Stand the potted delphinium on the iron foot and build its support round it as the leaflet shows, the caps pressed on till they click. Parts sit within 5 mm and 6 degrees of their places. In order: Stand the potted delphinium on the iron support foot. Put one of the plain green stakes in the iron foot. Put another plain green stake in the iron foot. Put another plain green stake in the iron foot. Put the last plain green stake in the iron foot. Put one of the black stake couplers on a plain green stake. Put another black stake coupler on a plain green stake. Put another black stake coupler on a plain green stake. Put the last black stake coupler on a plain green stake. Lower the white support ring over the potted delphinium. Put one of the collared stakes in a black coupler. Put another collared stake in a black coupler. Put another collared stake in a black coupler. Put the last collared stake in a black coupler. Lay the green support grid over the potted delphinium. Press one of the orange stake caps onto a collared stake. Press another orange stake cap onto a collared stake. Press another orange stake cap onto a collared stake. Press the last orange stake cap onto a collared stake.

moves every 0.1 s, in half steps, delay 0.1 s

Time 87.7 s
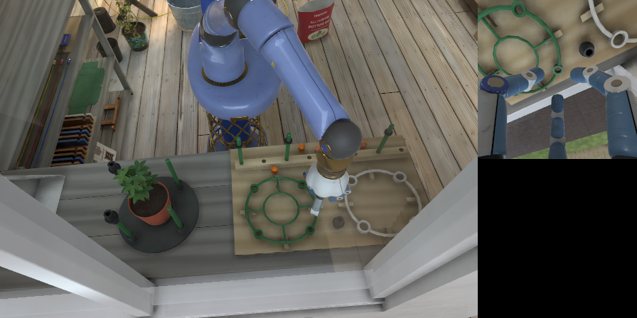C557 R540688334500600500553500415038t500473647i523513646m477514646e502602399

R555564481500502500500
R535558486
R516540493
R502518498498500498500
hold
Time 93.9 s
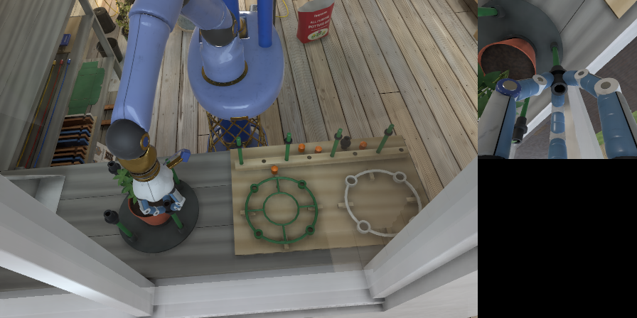C557 R441676331502600495520494402015t500486647i515508647m487508646e458586409

Rt500498500i501501500m499501500
Rt500498500i502501500m498501500
Rt500497500i502501500m497501500
Rt500492500i505503500m493503501
Rt500491500i503502500m492504501
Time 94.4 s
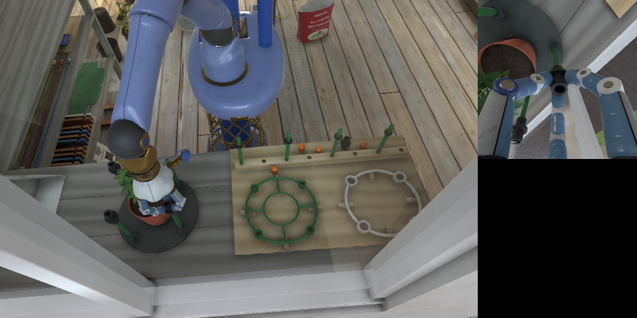C557 R441676331502600495520495402022t500482646i518510647m485510645e458586409

Ri501501500m492504501
Rt500499500m498501501
R500486500t500497500i503502500m497501500
R500466500
R514446501
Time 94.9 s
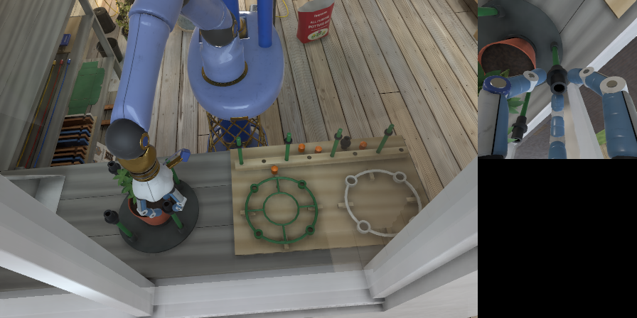C557 R441673331502600495520495402035t500474646i522512647m478513646e458585410

R536432500500496500500
R560428504502492502500i501501500
R581438513502492502500
R592454522502492500500
R598476534502488500500
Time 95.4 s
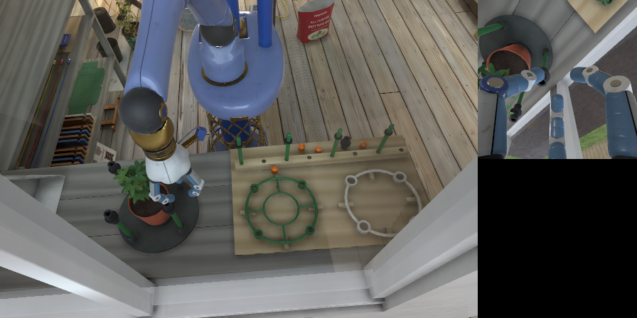C557 R459657334502600496526495403038t500473646i523514647m477513646e466579417

R601496542502486500500
R601508544502488500500
R599514546502490500500
R597514546502492500500
R597514548500492500500
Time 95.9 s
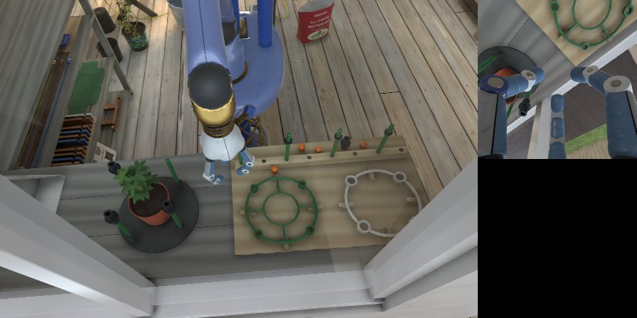C557 R486659346501600497535496407038t500473646i524514647m477513646e474573426

R597516548500490500500
R599516546502490500500
R601516546502490500500
R599514548502490500500
R597514548502490500500
